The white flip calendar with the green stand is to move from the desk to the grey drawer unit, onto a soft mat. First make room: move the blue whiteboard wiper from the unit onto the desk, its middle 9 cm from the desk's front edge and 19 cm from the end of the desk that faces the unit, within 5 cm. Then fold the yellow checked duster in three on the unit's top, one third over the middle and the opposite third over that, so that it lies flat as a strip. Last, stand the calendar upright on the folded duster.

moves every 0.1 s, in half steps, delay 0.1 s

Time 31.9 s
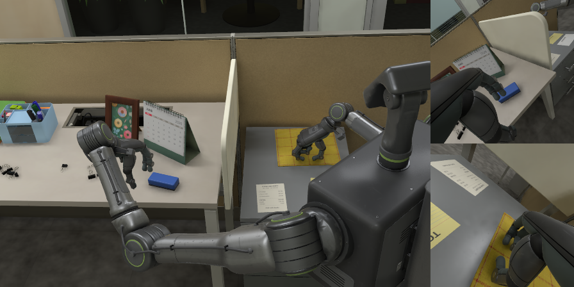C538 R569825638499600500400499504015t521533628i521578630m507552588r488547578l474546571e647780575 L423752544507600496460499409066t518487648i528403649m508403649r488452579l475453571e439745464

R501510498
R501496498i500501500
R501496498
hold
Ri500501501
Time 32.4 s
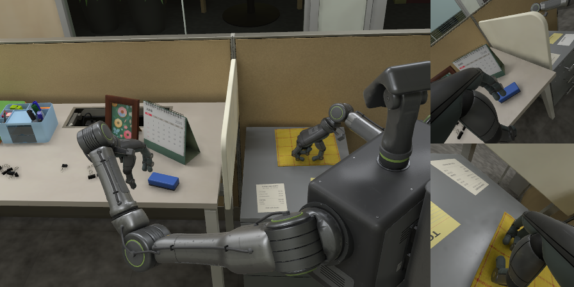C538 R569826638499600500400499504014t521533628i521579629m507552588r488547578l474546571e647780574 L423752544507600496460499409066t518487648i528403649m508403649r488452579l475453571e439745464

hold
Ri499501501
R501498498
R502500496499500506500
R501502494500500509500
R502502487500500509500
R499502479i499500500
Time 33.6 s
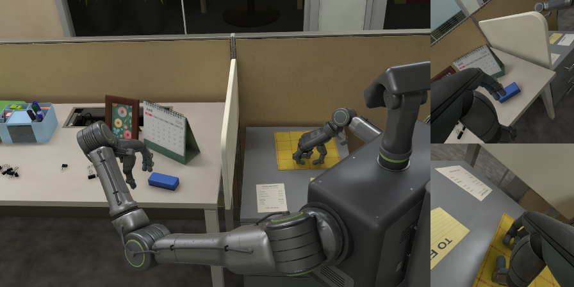C538 R569826631495600500400495504014t520533627i520579630m507552588r488547578l474546571e651782571 L423752543507600496460499409066t518487648i528403649m508403649r488452579l475453571e439745464

R499502463
R499502470t501498502
R498496479
R499480488
R495462502
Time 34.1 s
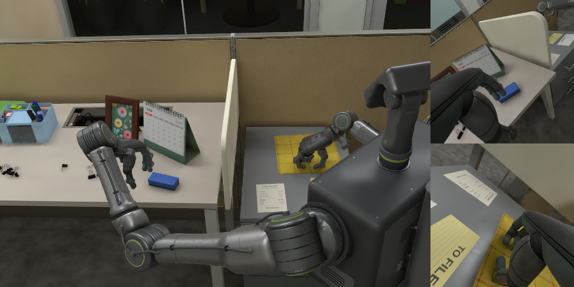C538 R569825626495600500400495504015t520533628i520579630m507552588r488547579l474546571e653785567 L423752543507600496460499409066t518487648i528403649m508403649r488452579l475453571e439745464

R483450534504500500500
R469450565508498497500t500501499
R458466595510498494500
R449480613511500492500
R444490622514500491500
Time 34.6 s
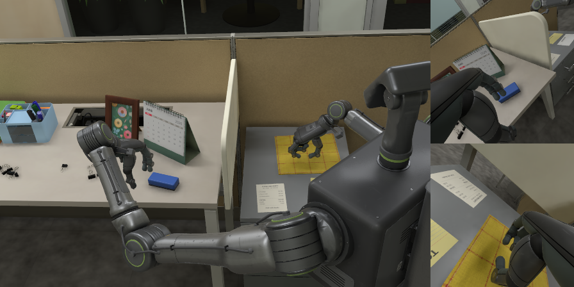C538 R564818636496600504400496503015t521532628i520579630m507552588r488547579l474546571e648780574 L423752543507600496460499409066t518487648i528403649m508403649r488452579l475453571e439745464

R443492624515500492500
R443492624515500492500
R442494621515500492500
R445502607514500494500
R447510590512500495500
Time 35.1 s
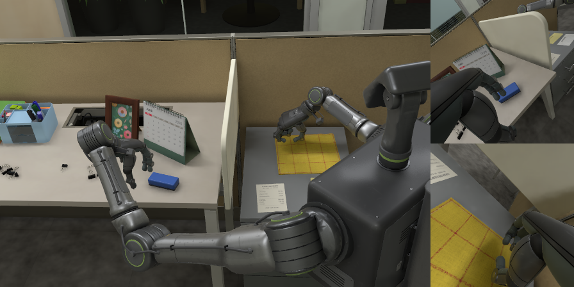C538 R552817662502599512400501503015t521533628i520579630m507552588r488547579l474546571e626769587 L423752544507600496460499409066t518487648i528403649m508403649r488452579l475453571e439745464

R453518566509500496500
R456526542
R467528521505500498500
R478520507
hold
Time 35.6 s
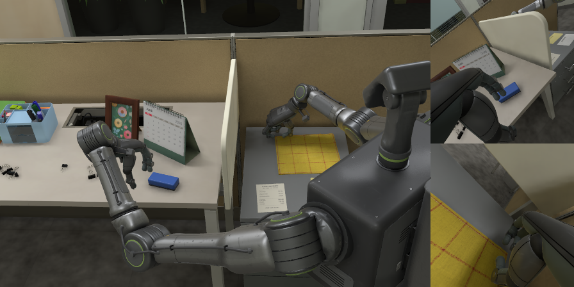C538 R543822674504599516400503503015t521533628i520579630m507552588r488547579l474546571e607755595 L423752544507600496460499409066t518487648i528403649m508403649r488452579l475453571e439745464

hold
hold
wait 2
R500500496503500499500
R498504495
R496508494
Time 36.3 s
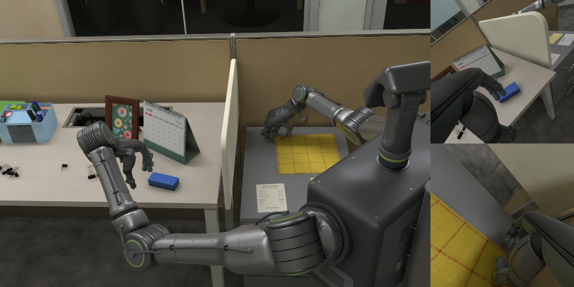C538 R542823674504598517400504503015t521533628i520579630m507552588r488547579l474546571e605755595 L423752543507600496460499409066t518487648i528403649m508403649r488452579l475453571e439745464

R496510494
R498508495
R500508496
R500508496
R502510496
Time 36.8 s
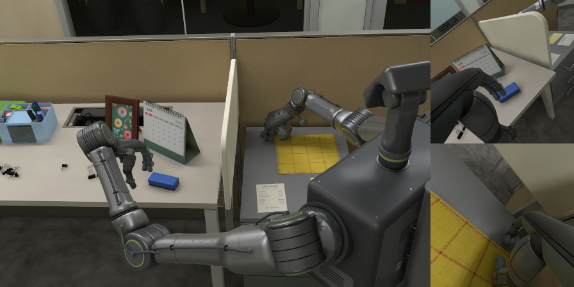C538 R542825674504598518400504503015t521533628i520579630m507552588r488547579l474546571e604755594 L423752544507600496460499409066t518487648i528403649m508403649r488452579l475453571e439745464

R502496496
Ri500502501
hold
hold
hold
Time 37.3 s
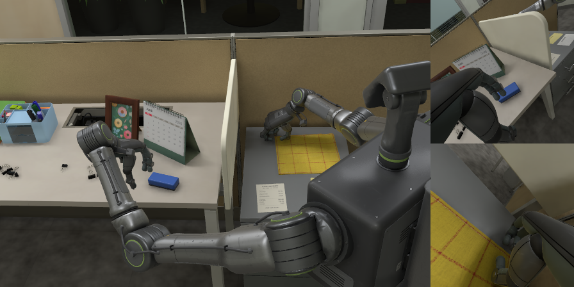C538 R541825674504598518400504503014t521533628i521578629m507552588r488547579l474546571e604755594 L423752544507600496460499409066t518487648i528403649m508403649r488452579l475453571e439746464

Ri499501501
Rt500502500i500499501
R505498496t500505500i500496500
R509500496i501495500
R511500497i501495500
R511500497i501495500
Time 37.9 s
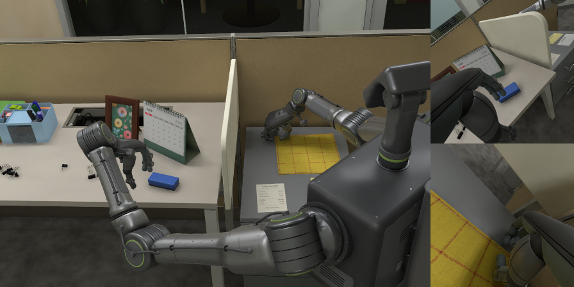C538 R542825674504598518400504503008t521537628i521575629m507552588r488547579l474546571e604755594 L423752543507600496460499409066t518487648i528403649m508403649r488452579l475453571e439745464

R511500497t500501500i500495500
R511500497t500501500i500495500
R511498497t500502500i500496501
R511498497t500503500i500496501
R512500495t500504500i501496501
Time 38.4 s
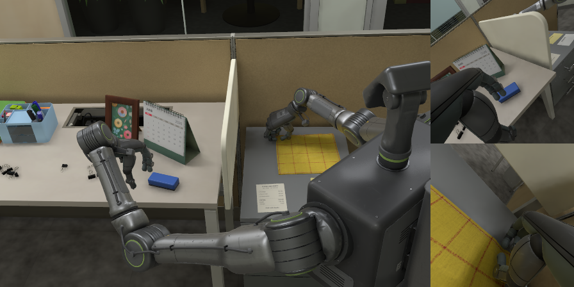C538 R544825674504598518400504503003t521539628i522569630m507551588r488547579l474546571e606756594 L423752543507600496460499409066t518487648i528403649m508403649r488452579l475453571e439745464

R510500494t500504500i501495500
R507500495t500504500i501495500
Rt500504500i500495500
Rt500504500i500496500
R505496496t500504499i500496499
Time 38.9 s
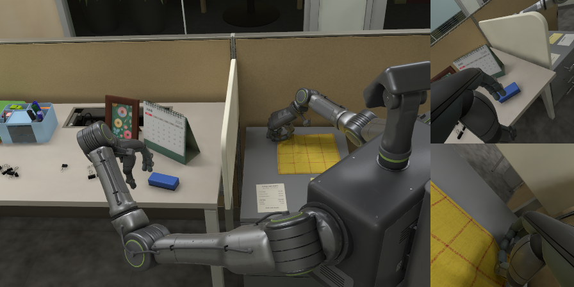C538 R545825673504598518400504503000t521545628i523562630m507551588r488547579l474546571e607757594 L423752543507600496460499409066t518487648i528403649m508403649r488452579l475453571e439745464

R509478496500500504500t500505500i501496499
R515458492501500512500
R523436485502500523500t500505500
R533428474501500534500t500506499
R541426465501500538500
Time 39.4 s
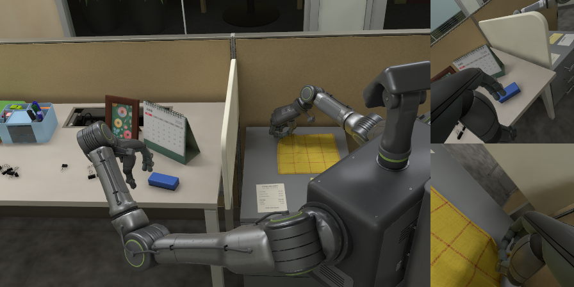C538 R547819672497598518400496503000t520548630i523561631m507552588r488547579l474546571e614760593 L423752544507600496460499409066t518487648i528403649m508403649r488452579l475453571e439745464

R549432458500500536500t501503498i500498499
R557448455499500533500t502506496i501494496m500500499r500501498l501500498
R567468458499500529500t501504497i500497498m500500496r500500496l501500497
R573496468499500524500t502507496i501494496
R575520480499500520500t502508495i501493496m500500496r500500496l500500497
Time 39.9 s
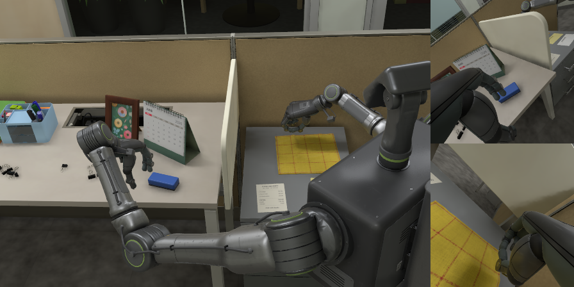C538 R557808665475595519404474504000t520549629i523562630m507552586r488548576l475547569e638768587 L423752543507600496460499409066t518487648i528403649m508403649r488452579l475453571e439745464

R574538500502500514500t501507496i501494496m500500496r500500496l501501497
R570546518501500512500t501502498i500498499m500500496l501501497
R561548534i500499499m500500497r500501497l500501498
R553546545500500504500m500500499r499502499
R543540547
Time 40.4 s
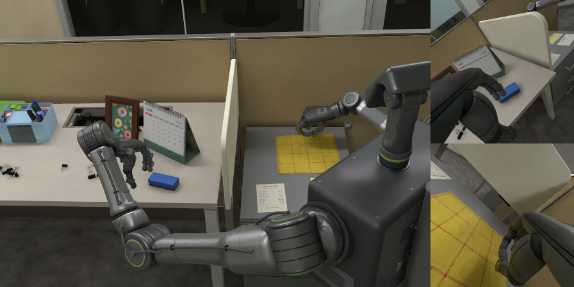C538 R570816667466592518406465503000t520548628i523562630m508552580r489548572l475548565e649769584 L423752544507600496460499409066t518487648i528403649m508403649r488452579l475453571e439745464

R535532541501500503500m500500501
R520518526t500502498
R512508513
hold
R501498498
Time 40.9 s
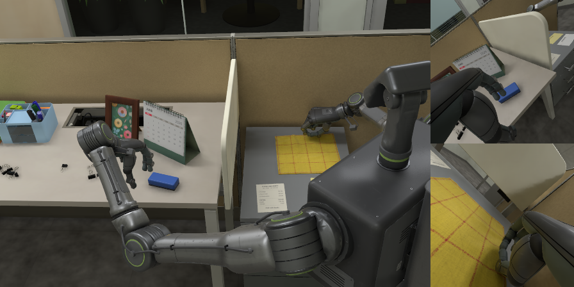C538 R576822674465592518407463503000t520548628i523562630m508552581r488549572l474548565e644764589 L423752544507600496460499409066t518487648i528403649m508403649r488452579l475453571e439745464

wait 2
Rl501500501
Rt501502499i501499499
Rt501497500i500505500m500500502r500500502l500500502
Rt500488500i498513500m500500505r500498504
Rt500483500i498517500m500500507r500498504l500500502
Ri498513500r500498504l500500502
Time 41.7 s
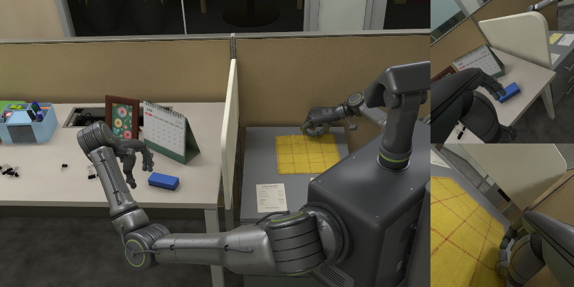C538 R576822674465592519407464503000t521545628i523567630m508552583r488549574l474548566e644764589 L423752544507600496460499409066t518487648i528403649m508403649r488452579l475453571e439745464

Rt500493500r500500503l500500502
Rl500500502
R499494497
Rt500501500
Ri500499500l501499501
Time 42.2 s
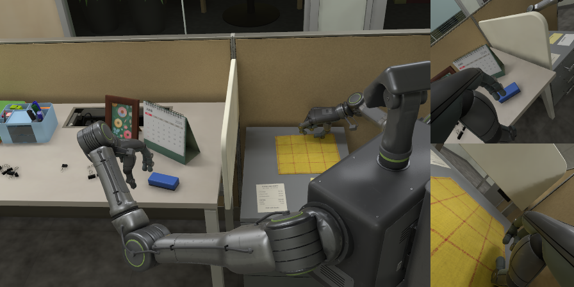C538 R576822674465592519407464503017t520532628i521580630m508552588r488548578l474548569e644764589 L423752544507600496460499409066t518487648i528403649m508403649r488452579l475453571e439745464

R501490498
R499470497501500498500
R487452498500500496500
R454448497498500486500
R420458497498500474500
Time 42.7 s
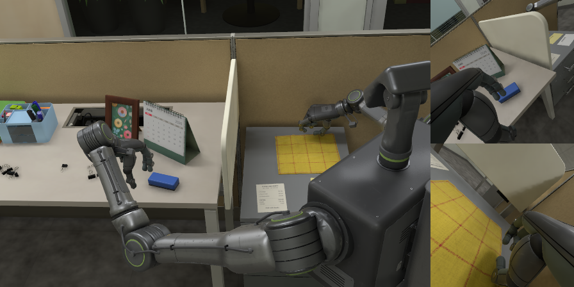C538 R575818674466592519406465503015t520532628i521579630m508552588r488548578l475547570e645764589 L423752544507600496460499409066t518487648i528403649m508403649r488452579l475453571e439745464

R390474500498500465500l500500501
R377488500500500460500
R371498501500500457500
R375508499499498459500
R394530500499498466500
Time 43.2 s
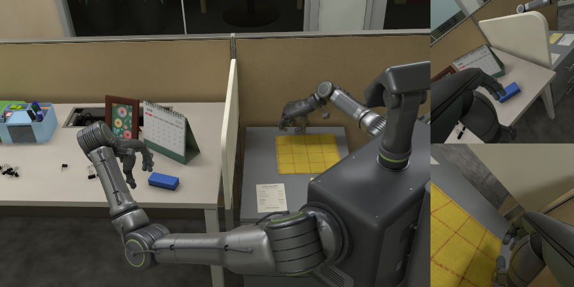C538 R554815674490598517401489503015t520533628i521579630m508552588r488548578l474547571e627761593 L423752544507600496460499409066t518487648i528403649m508403649r488452579l475453571e439745464

R423548497500500473500
R455556495502500483500
R480548494
R496530495
R500514496
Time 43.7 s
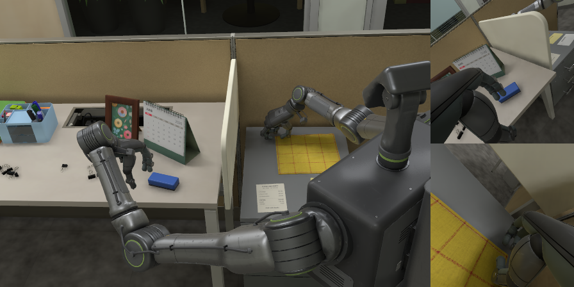C538 R542824674505598517400504503015t520533628i521579630m508552588r488548578l474547571e603753595 L423752544507600496460499409066t518487648i528403649m508403649r488452579l475453571e439745464

hold
hold
Ri499501501
R503500495
R505496494
R510490494499500502500
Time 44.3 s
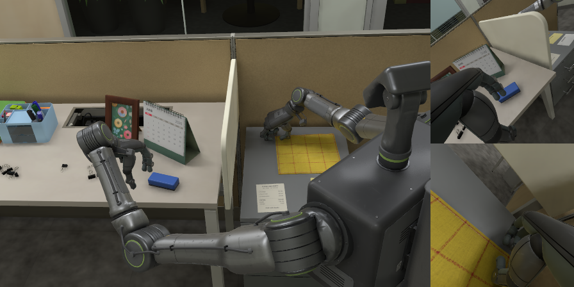C538 R541825674504598517400504503014t520533628i521578629m508552588r488548578l474547571e602753595 L423752543507600496460499409066t518487648i528403649m508403649r488452579l475453571e439745464

R512492495i499502502
R512502495
R507508495i500499500
R505508496i500499499
hold
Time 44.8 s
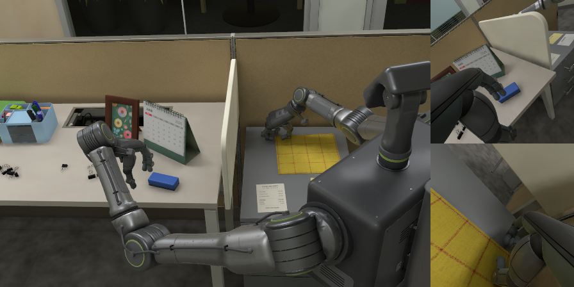C538 R542825674503598517400503503015t520533628i520580630m508552588r488548578l474547571e604754595 L423752543507600496460499409066t518487648i528403649m508403649r488452579l475453571e439745464

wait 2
Ri500501501
R507504495t500503500i500497501
R510506494t500505500i500496501
R512506495
R514506494i500496501
